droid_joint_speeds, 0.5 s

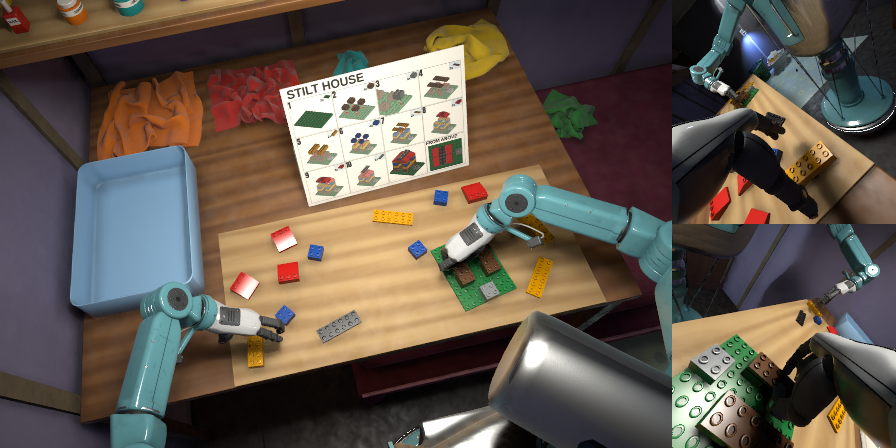R joints 82 33 -81 89 104 -64 -57, 495 -67 818, 1 3 -100, -23 97 2, 8, tips 18 29 106, 18 61 107, 6 44 66. L joints 84 80 -81 92 124 -80 -91, 420 402 852, 0 0 -100, 12 99 0, 96, tips 15 12 123, 24 -105 125, 6 -106 125. Torso joints 218. Base. Camera 114 217 1851, 46 -4 -89, -20 -98 -7

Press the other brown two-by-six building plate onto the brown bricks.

[-0.06, -0.03, -0.01, -0.06, -0.02, 0.03, -0.06, 1.00, 0.001, 0.006, -0.002, 0.001, -0.005, -0.002, 0.000, 0.002, -0.003, 0.00, -0.01, 0.00, -0.02, 0.00, -0.01, 0.00, 0.00, 0.000, 0.000, 0.000, 0.000, 0.000, 0.000, 0.000, 0.000, 0.000, -0.001, 0.000, 0.000, 0.000]
